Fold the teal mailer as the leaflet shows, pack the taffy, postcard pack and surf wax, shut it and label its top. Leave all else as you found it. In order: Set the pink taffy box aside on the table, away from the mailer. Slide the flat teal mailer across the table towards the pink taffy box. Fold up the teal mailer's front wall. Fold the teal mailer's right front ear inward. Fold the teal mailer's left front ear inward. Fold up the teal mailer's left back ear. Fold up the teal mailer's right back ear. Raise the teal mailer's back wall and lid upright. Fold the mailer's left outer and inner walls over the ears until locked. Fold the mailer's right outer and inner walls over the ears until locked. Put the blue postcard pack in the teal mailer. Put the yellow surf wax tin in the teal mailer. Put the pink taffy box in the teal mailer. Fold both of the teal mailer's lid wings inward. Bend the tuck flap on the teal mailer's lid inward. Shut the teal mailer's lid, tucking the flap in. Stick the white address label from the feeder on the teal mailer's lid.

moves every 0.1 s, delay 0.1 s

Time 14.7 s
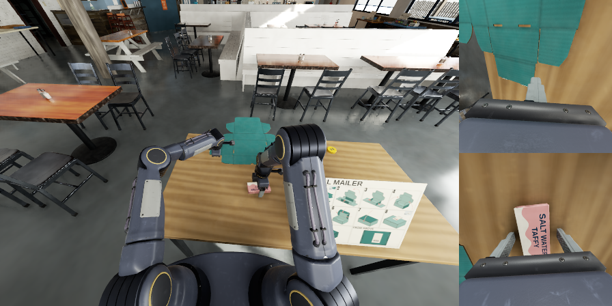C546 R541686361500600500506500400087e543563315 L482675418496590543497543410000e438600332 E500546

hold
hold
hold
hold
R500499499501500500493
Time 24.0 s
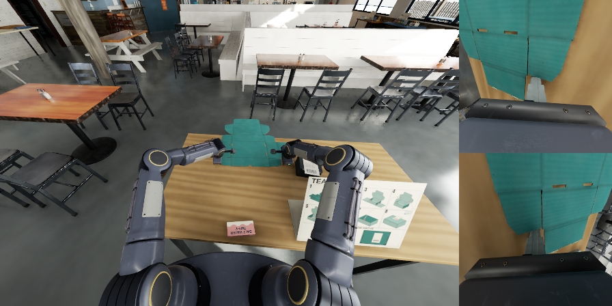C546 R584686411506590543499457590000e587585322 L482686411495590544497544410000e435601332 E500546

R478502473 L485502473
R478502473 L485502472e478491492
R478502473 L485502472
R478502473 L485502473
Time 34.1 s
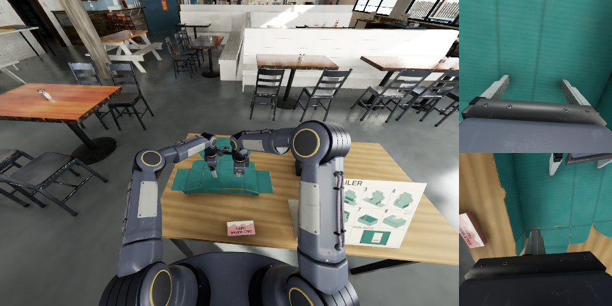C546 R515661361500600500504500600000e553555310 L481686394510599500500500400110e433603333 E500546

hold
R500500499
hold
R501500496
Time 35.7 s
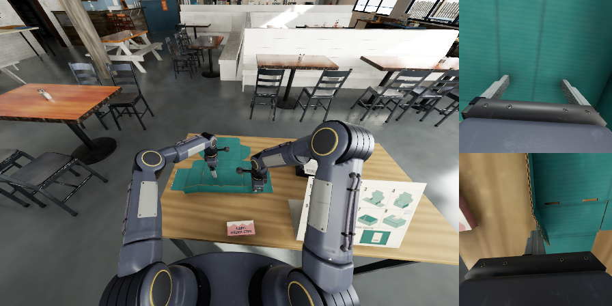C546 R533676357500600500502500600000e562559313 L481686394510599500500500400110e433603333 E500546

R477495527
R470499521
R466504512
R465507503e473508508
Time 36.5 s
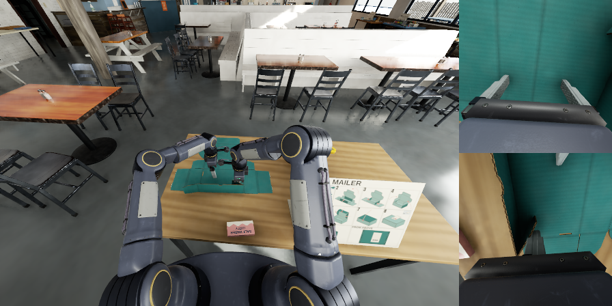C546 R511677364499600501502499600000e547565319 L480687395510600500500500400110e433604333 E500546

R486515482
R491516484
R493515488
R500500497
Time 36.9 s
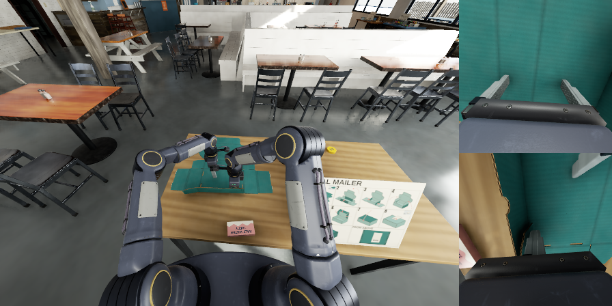C546 R507681358500600500502500600000e544566319 L481686394510599500500500400110e433603333 E500546

R501477502501500499500
R503459505500500498500
R511457512500500498500
R521466519500500498500
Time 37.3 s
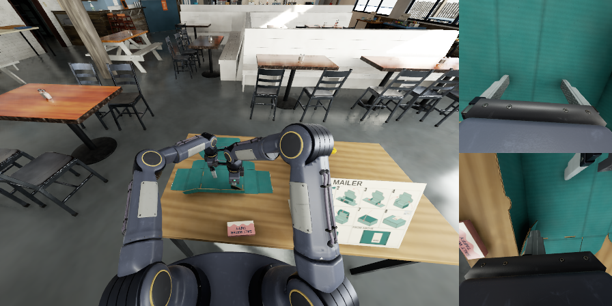C546 R511666362502600501501499600000e547560314 L481686394510599500500500400110e433603333 E500546

R531481526500500498500
R536494530499500498500
R538503532499501497500
R537510533500501497500
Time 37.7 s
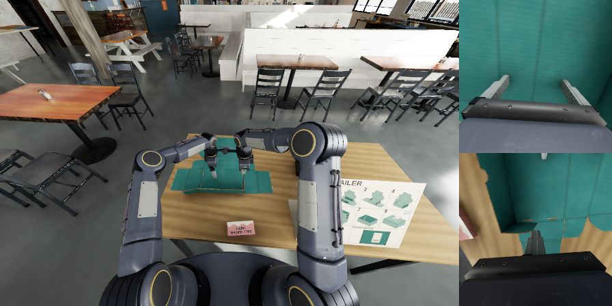C546 R524663374506600499502500600000e553563317 L481686394510599500500500400110e433603333 E500546

R531517532501500498500
R528524534501500498500
R525527533500500497500
R524529533500500497500
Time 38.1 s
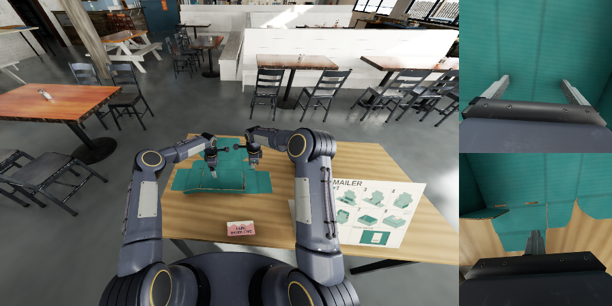C546 R538674391510600499502501600000e555575325 L481686394510599500500500400110e433603333 E500546

R524530533501500498500
R521528530501500498500
R513522519
R502515507
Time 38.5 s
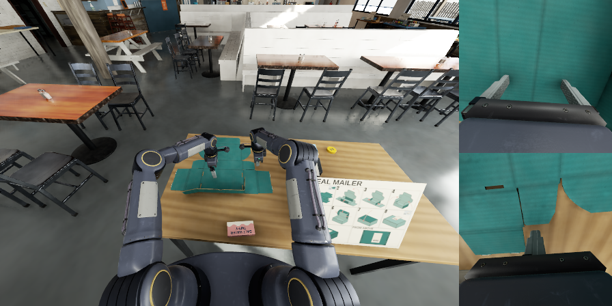C546 R545684401512599499502501600000e555592333 L480686394510599500500500400110e433603332 E500546

R497508501
R496505499
R493503499
R490502500
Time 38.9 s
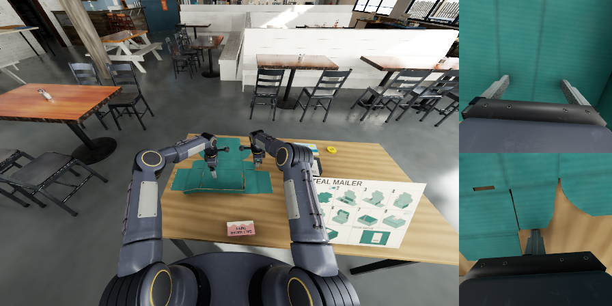C546 R544687402512599500502500600000e554594333 L480686394510599500500500400110e433603333 E500546

R489501500
R491500499
hold
hold
R493499498
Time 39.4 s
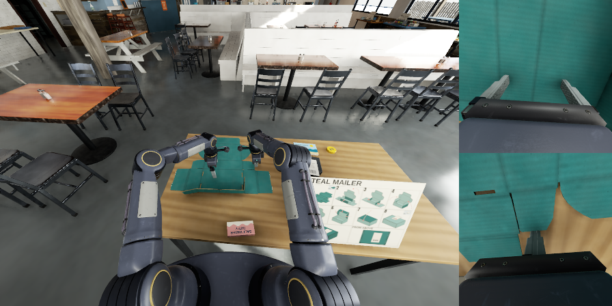C546 R542687402513599500503500600000e552594334 L480686394510600500500500400110e433603333 E500546

R493498498
R493496498
R493494498
R492492498
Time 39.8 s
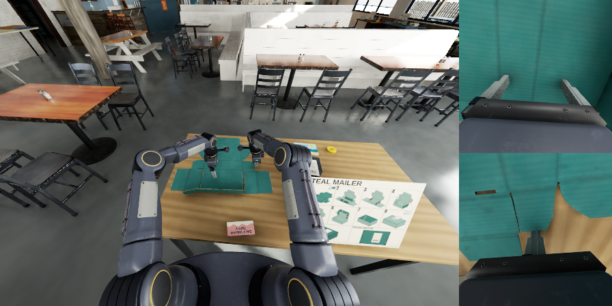C546 R542685402513599500503499600000e552593333 L480686394510600500500500400110e433603332 E500546

R491491498
R490488498
R489486498
R487485499
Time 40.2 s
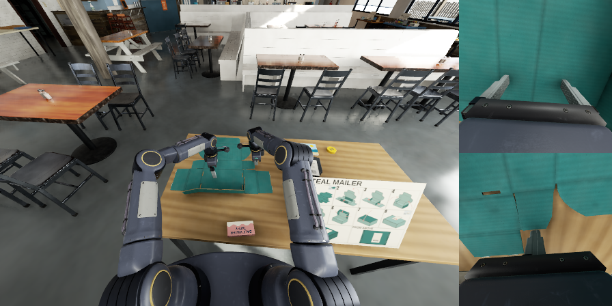C546 R540681401512599500502500600000e552590332 L481686394510599500500500400110e433603332 E500546

R490483499
R486483499500500501500
R482485500500500503500
R478490500500500504500
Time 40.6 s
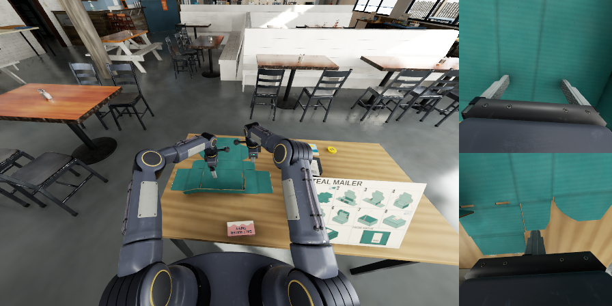C546 R534674401510599500502500600000e550587331 L481686394510599500500500400110e433603333 E500546

R474494501500500504500
R472496500500500504500
R473497500500500504500
R473502501500500505500
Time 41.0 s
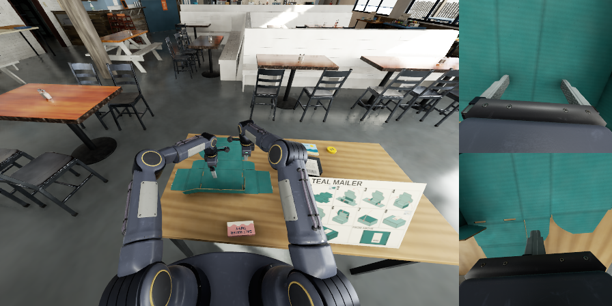C546 R521672402503600500502500600000e546589331 L481686394510599500500500400110e433603333 E500546

R474507501500500505500
R479511500
R481515500
R486517500
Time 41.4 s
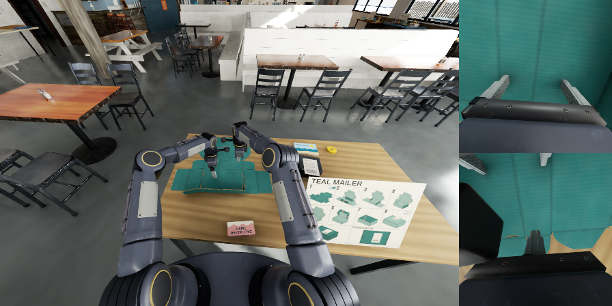C546 R512677402500600500502500600000e541595333 L481686394510599500500500400110e433603332 E500546

R490516500
R494515500
R497513500
R499510499
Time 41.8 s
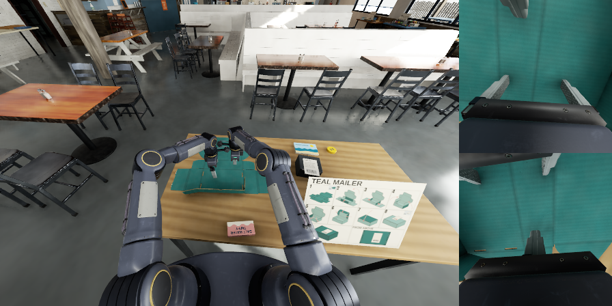C546 R509684402500600500502500600000e538600333 L481686394510599500500500400110e433603332 E500546

R499507499
hold
R500497499501500500540
R499478499501500500540
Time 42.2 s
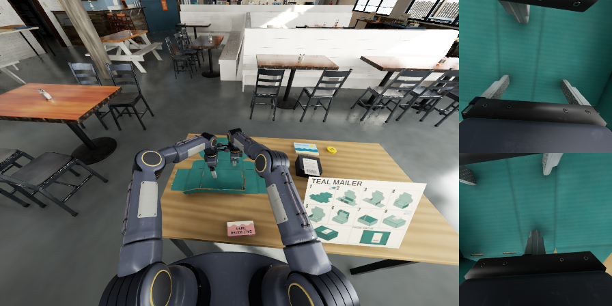C546 R509685402500600500502500600000e538600333 L481686394510599500500500400110e433603332 E500546

R496460495500500500540
R495465480500500500540
R495483464500500500540 L500510497
R496499454499500500540 L499503497
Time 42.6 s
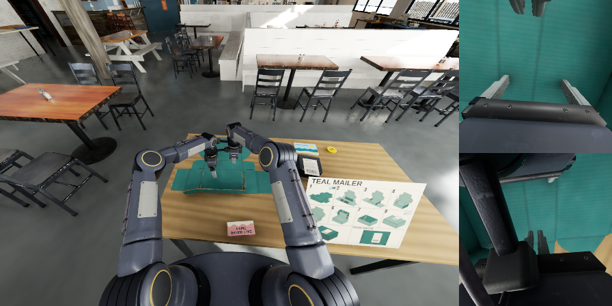C546 R507672391500600501502499600029e541584329 L481686394510599500500500400110e433603332 E500546

R496511452499500500540 L496492496500501500460e493498498
R495523456500500500540 L488475490500501501460
R494530464500500500540 L482460483501500501460
R496526478499500500535 L479462473500500501500
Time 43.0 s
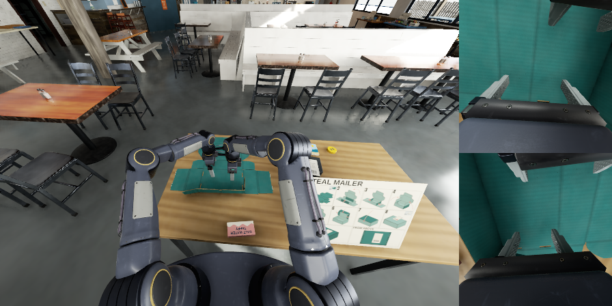C546 R505683374500600500502500600087e541575324 L475674388509600501499501400092e427596328 E500546

R499519491 L479467464499501502460
R501514499 L481472459500501502460
R501513499 L481475457500500502460e473470472
R501511499 L480482455499500502460e475475471
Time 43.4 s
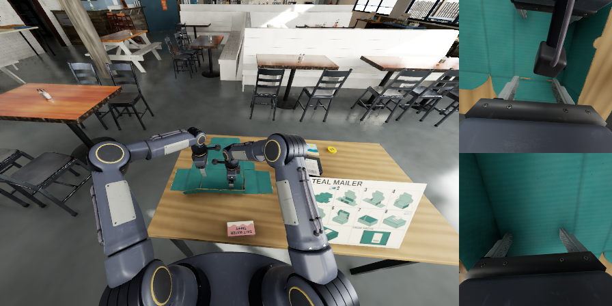C546 R504687374500600500502500600100e540577326 L466663371506600501498501400047e414580317 E500546

L479489452499500502460e478476469
L480496452499500502460
R501511498 L480501453499501502500
L481514460499501502500
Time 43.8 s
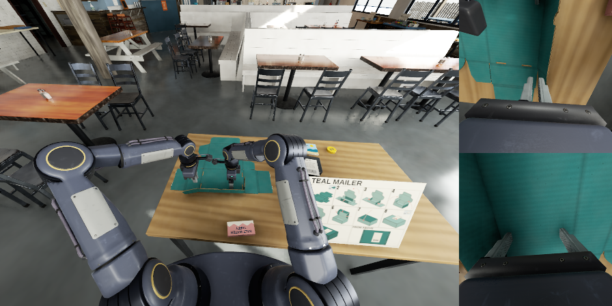C546 R504686374500600500502500600100e541577326 L458661353503600501498501400000e406569303 E500546

L483529470499500502500
L487541482499500502500e492514506
L490546491e494523515
L495530497500500501500
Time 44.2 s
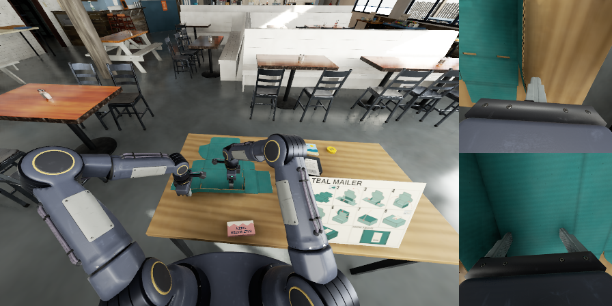C546 R504686374500600500502500600100e541577326 L452680343501600500498500400000e402574304 E500546

L498511499
hold
hold
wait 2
L501499500
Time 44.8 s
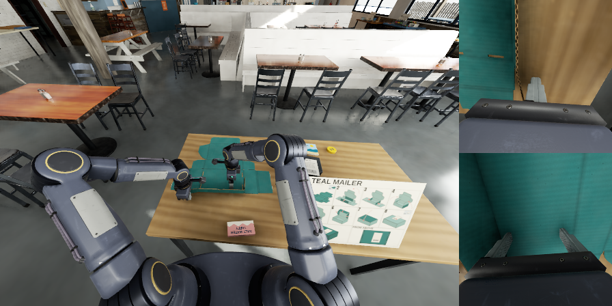C546 R504686374500600500502500600100e541577326 L451681344500600500498500400000e402575305 E500546

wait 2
L498478499
L497457500500500499500
L502455508500500498500
L509464520e503495498
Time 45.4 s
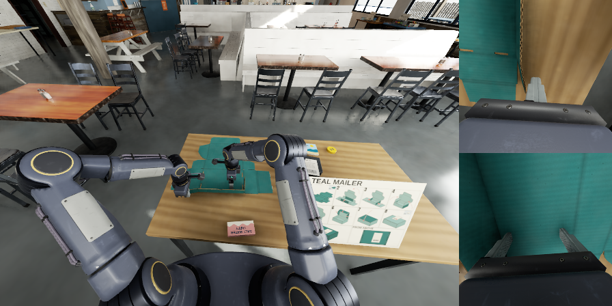C546 R504686374500600500502500600100e541577326 L451669344501600500498500400000e402567298 E500546

L517479533499500498500
L523493541499500498540
L525500544500500498540
L525500545501500498540
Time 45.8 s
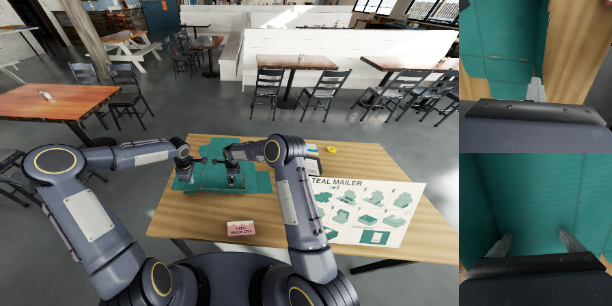C546 R504686374500600500502500600100e541577326 L458662360504600499497499400000e408574309 E500546

L524499543501500499540
L525499544500500499540
L525503543500500498540e528527529
L524510540501500498540e529528526
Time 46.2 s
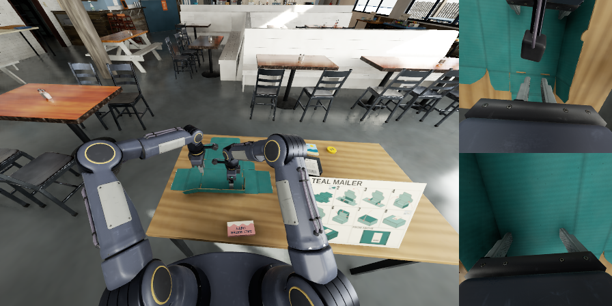C546 R504686374500600500502500600100e540577326 L470662381507600499497499400044e420584322 E500546

L523524532501500499540e529530523
L520536522501500499540e523532519
L517544515501500498537
L514545511
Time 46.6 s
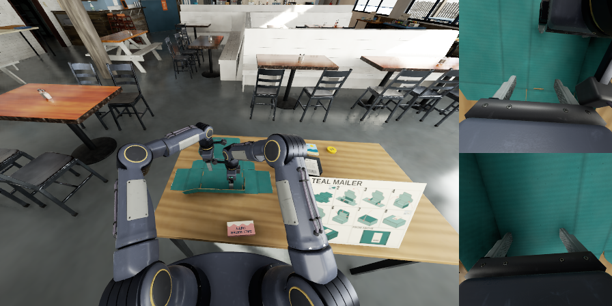C546 R504686374500600500502500600100e540577326 L479676392510600499497499400102e430598331 E500546

L508534506
R501509498 L503520502
R501500498 L500513500
R502487498500500500460 L500512499
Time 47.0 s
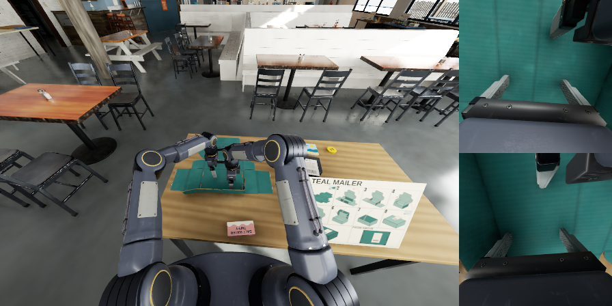C546 R504686373500600500502500600100e541577325 L481686394510599500497500400110e433604332 E500546

R501467501500500499460 L499512498
R502455504500500498460
R508455505500500498500
R518460505500500498500
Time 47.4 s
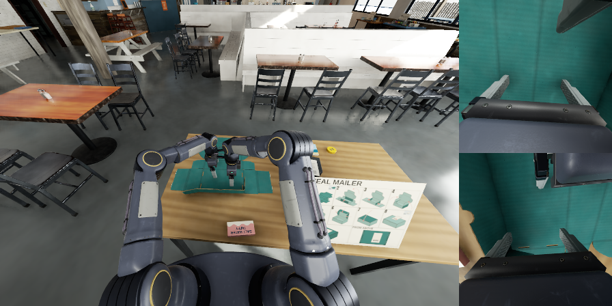C546 R505672375502600500502500600096e543569321 L481686394510600500497500400110e434604333 E500546

R532475504500500498460
R543490504500500498460
R546502508500500497460
R544510514500500497460
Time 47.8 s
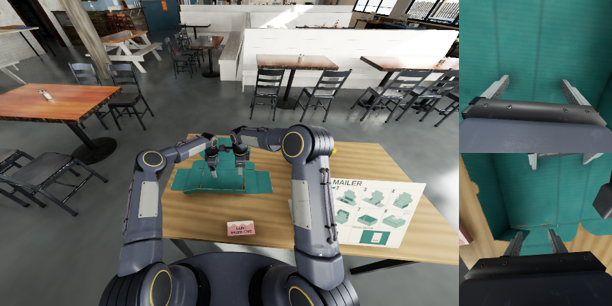C546 R521663377505600500502499600038e552564319 L481686395510600500497500400110e434604333 E500546

R536518521499500498469
R529523527500500498500
R525527531500500497500 L499512498500500499500
R523528532500500497500
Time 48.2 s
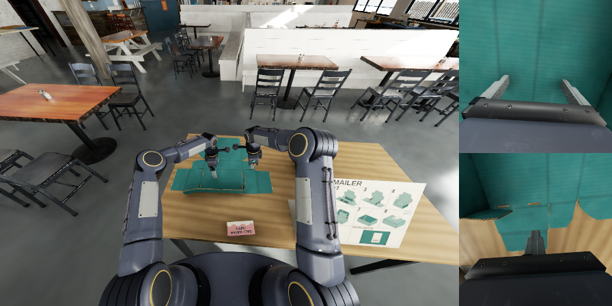C546 R537673389509600499502500600000e555576326 L481686394510599500497500400110e433604333 E500546

R522528532501500498500
R521527529501500498500
R512521517
R501514506
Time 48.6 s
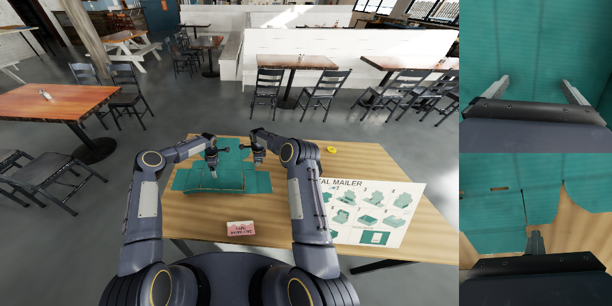C546 R545684400512599499502501600000e555592333 L481686394510599500497500400110e433604333 E500546

R497508501
R496505500
R493502500
R489502500
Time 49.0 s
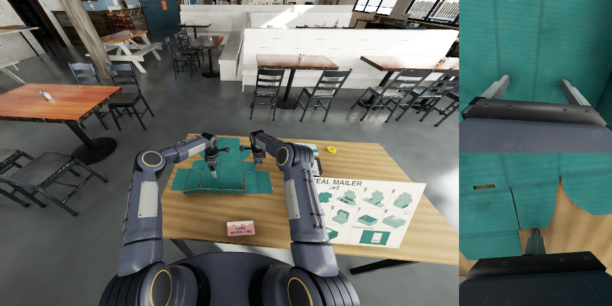C546 R544687401512599500502500600000e554594334 L481686394510599500497500400110e433604333 E500546

R489501499
R491500499
L500512498
hold
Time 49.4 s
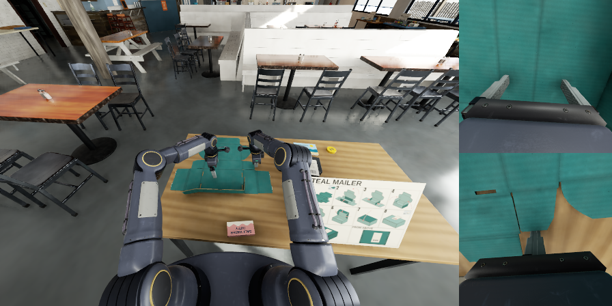C546 R542687401513599500502500600000e552594334 L481686394510600500497500400110e433604333 E500546

hold
R493499499
R493498499
R493496499
R493494499
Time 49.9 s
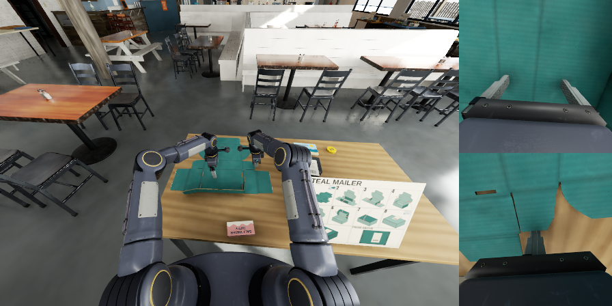C546 R542686401513599500502500600000e552593333 L481686394510600500497500400110e433604333 E500546

R492492499
R491490499
R490488499
R489486499
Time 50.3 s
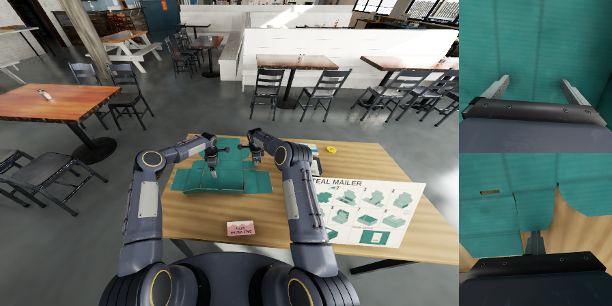C546 R542682401513599500503500600000e552591333 L481686394510600500497500400110e433604333 E500546

R487484500
R490483500
R487484500500500501500
R483485500500500502500
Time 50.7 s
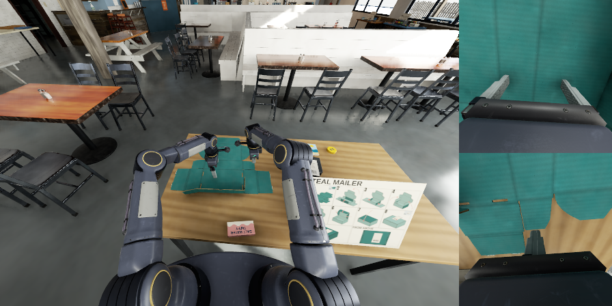C546 R535675401511599500502500600000e550588332 L481686394510599500497500400110e433604333 E500546

R477489500500500504500
R473493501500500505500
R472496500500500504500
R472497500500500504500
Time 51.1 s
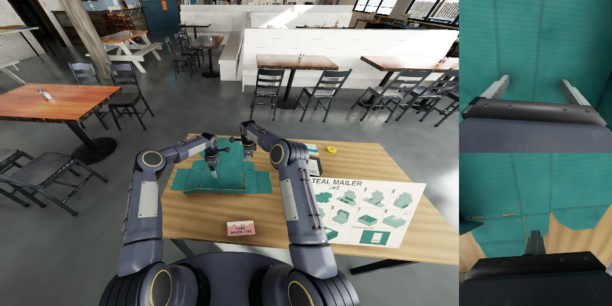C546 R525672402506600500502500600000e547588331 L481686394510599500497500400110e433604333 E500546

R472502500500500505500
R475508501500500504500
R478512501
R481515500500500501500
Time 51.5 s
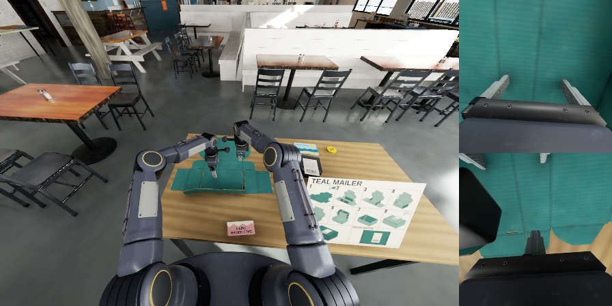C546 R514675402501600500502500600000e542593332 L481686394510599500497500400110e433604333 E500546

R486516500
R490516500
R494515500
R497513499
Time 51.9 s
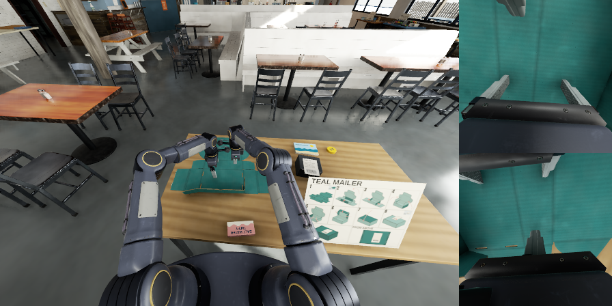C546 R509683402500600500502500600000e538599333 L481686394510599500497500400110e433604333 E500546

R499510499
R499507500
hold
R500497499500500500540
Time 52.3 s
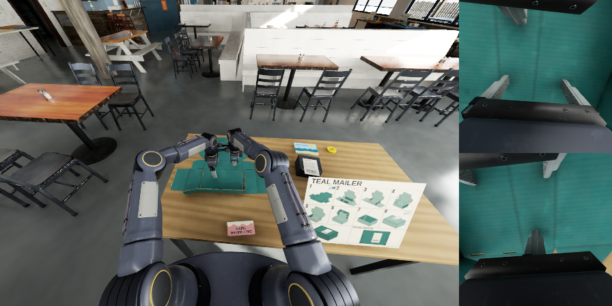C546 R509685402500600500502500600000e537601334 L481686394510599500497500400110e433604333 E500546

R499478498500500500540
R496460495500500500540
R495467481501500500540
R495484464500500500540 L499511498
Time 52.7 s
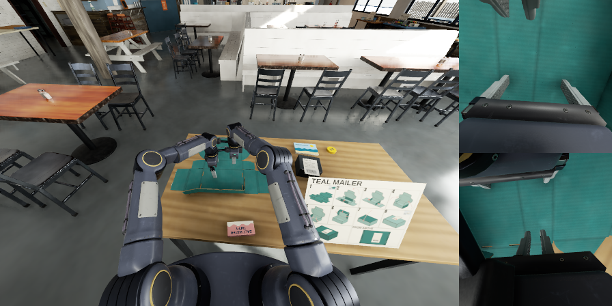C546 R507673398500600500502500600034e539590331 L481686394510599500497500400110e433604333 E500546

R496499454500500500540 L498503498
R496510452500500500540 L495493497500500500460
R495522456499500500538 L487476490500500501460
R494530462 L481460482500500501460e476472487
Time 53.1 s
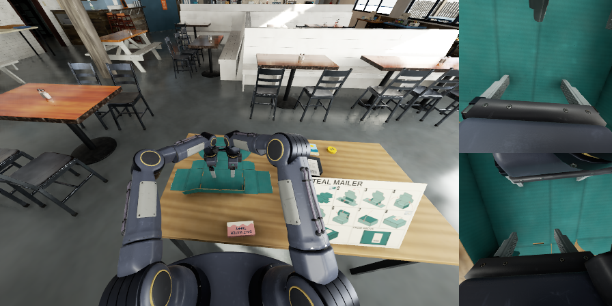C546 R505678378500600500502500600091e542575324 L478682392510600500497500400104e430599330 E500546

R496526478 L479461472500500501460
R499519491 L479467464500500502460
R500514499 L481472460500500502460
R501514499 L481475457500500502460
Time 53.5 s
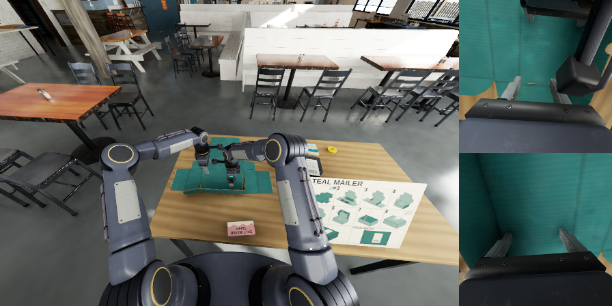C546 R504686373500600500502500600100e540577325 L469665376507600501497501400039e418584321 E500546

R501511499 L480482455499500502460e475473471
L479489453499500502468e477477470
R501511499 L480495453499500502500e480478469
L480500453499500502500e483479469
